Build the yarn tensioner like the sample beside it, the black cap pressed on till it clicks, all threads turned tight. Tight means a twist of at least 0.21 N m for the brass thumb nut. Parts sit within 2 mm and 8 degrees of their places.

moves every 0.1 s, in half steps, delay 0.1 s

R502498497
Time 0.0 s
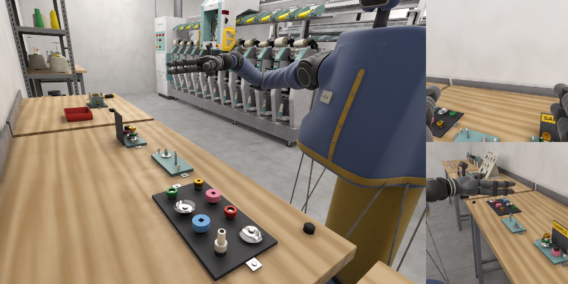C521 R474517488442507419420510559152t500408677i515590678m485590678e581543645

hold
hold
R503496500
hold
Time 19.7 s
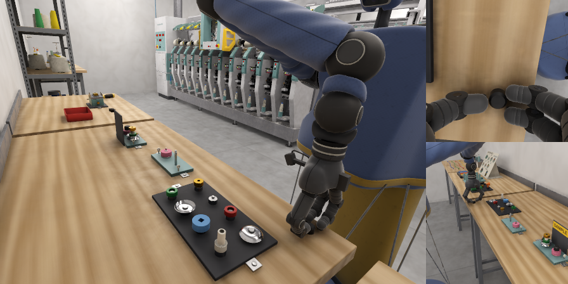C521 R554591355500600500580500560021t500477658i515521660m485521660e500465440

Rt500506500i500495500m500495500
Ri500495500m500495500
Rt500504500i500495500m500495500
Rt500501499i500497498m500498499
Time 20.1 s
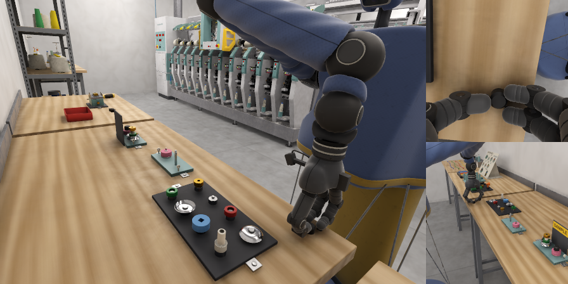C521 R554591355500600500580500560013t500482659i515518661m485517660e500465440

Rt500507495i500492495m500494496
Rt500513491i500487492m500490493
hold
R503494500t500510494i500489494m500493496e502494501
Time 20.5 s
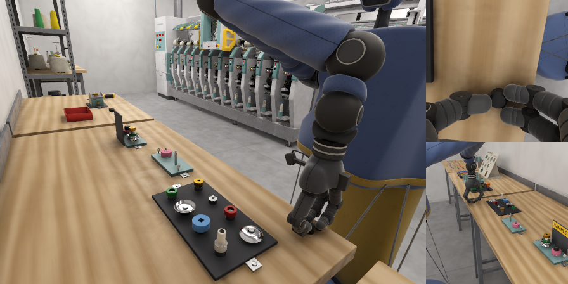C521 R554591355500600500580500560012t500482658i515518661m485515659e500465440

R502476501e504482508
R498454503e502472517
R482436516e495462539
R464430533
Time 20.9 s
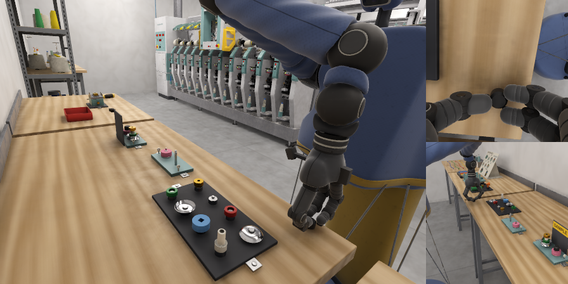C521 R553584356500600500580500560012t500482658i515517661m485515659e500458444

R444444553
R428460566t500512493i500487493m500491496
R422476571t500513492i500486492m500490495
R422484571t500510494i500488493m500492496e467488594
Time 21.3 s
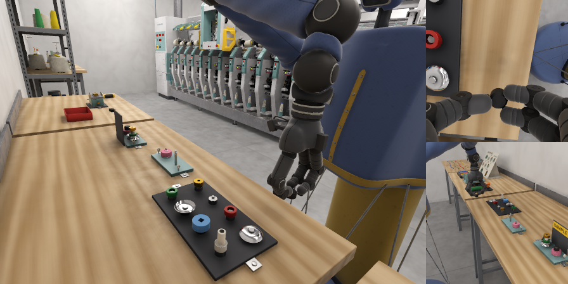C521 R540573368500600499580500560011t500482658i515517661m485515659e494453464

R421488573t500509494m500493496e473490593
R419490571i500489494e475494594
R419492571e477498594
R419492571e482498592
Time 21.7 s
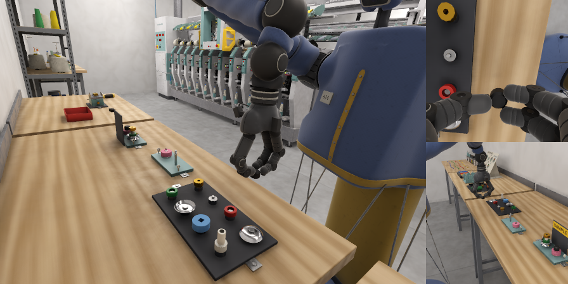C521 R521571385500600499580500561012t500482658i515517661m485515659e488451486

R422494571e484502589
R422496571e488504587
R422496571t500510494i500488493e492504585
R419496571t500509495m500494497e493504583
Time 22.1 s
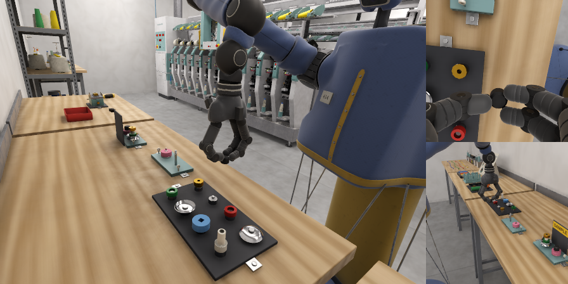C521 R503571401500600499580500560012t500482658i515517661m485515659e486451506

R419496571e496506580
R422500571e499508576
R423500569e501510574
R422498568i500489493e502510570
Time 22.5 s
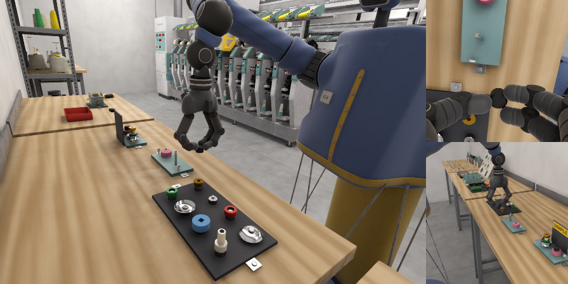C521 R485571418500600500580500560012t500482658i515517661m485515659e486453524

R420500570e502510565
R420504570t500510494i500488493m500493496e503512561
R428510566m500494497e502516552
R439514556t500511494i500487492m500492496e501518541
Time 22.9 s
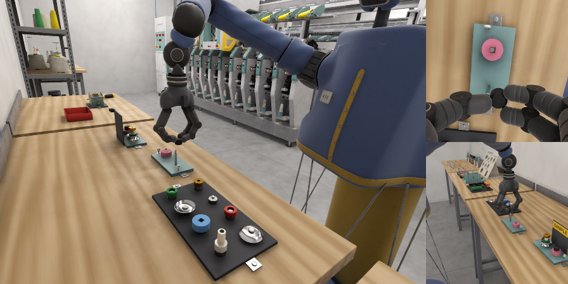C521 R469571432500600500580500561012t500482658i515517661m485515659e487454535

R461522533t500512492i500486491m500491495e496520522
R485528513t500512493i500486492m500492496e492522507
R499520502t500510494i500487492m500493496e493516499
Rt500509495i500488493m500494497
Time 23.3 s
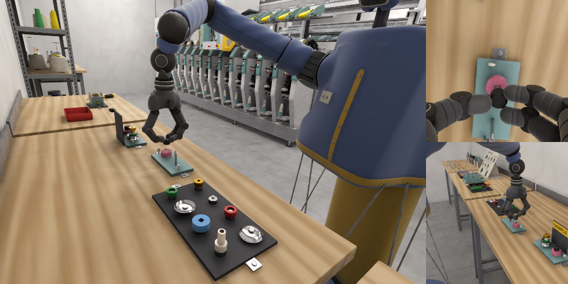C521 R459577441500600500580500560011t500482658i515517660m485515659e486458541

hold
hold
hold
hold
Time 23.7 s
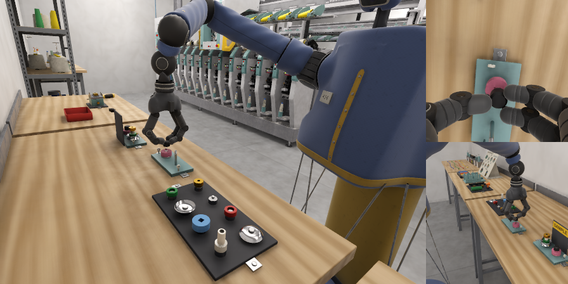C521 R459578441500600500580500560011t500482658i515517661m485515659e486458541

R502496497
R504496495
hold
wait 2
R501500498
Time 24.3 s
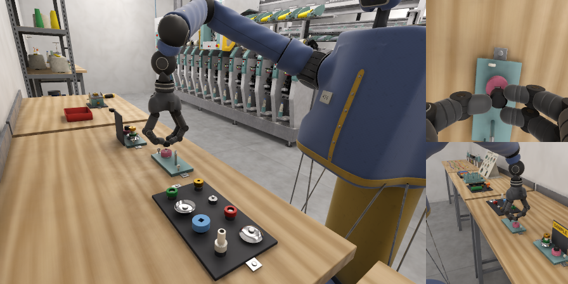C521 R460578441500600500580500560011t500482658i515517661m485515659e486458541

R501504498
R500508497
R498508499
R501508498
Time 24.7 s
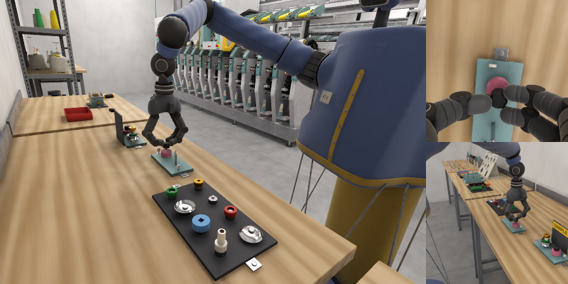C521 R459580441500600500580500560011t500482658i515517661m485515659e485460540

R503508500
R503508500
R501508498
R502510497
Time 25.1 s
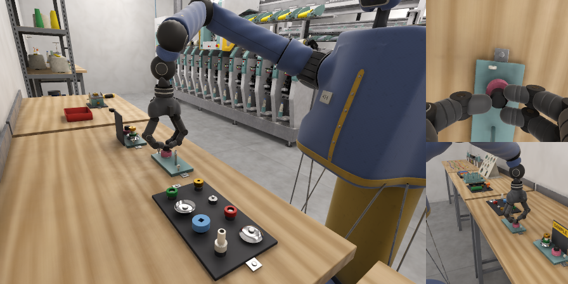C521 R459582441500600500580500560012t500482658i515517660m485515659e485461540

R504512498t500510495i500487492
R503516500t500512494i500486492m500493497
R503520500t500513493i500485491m500491496
R503524500t500515492i500486493m500489494
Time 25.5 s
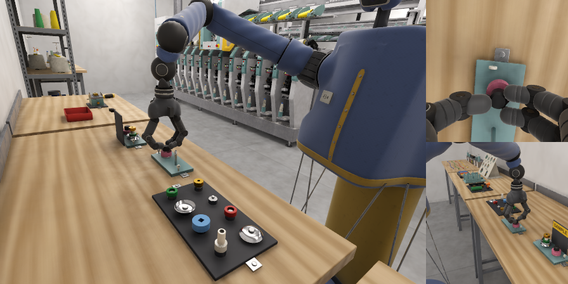C521 R459582441499600500580501560012t500482657i515518659m485515659e484462540

R504528498
R501498498500500500500t500514493
hold
hold
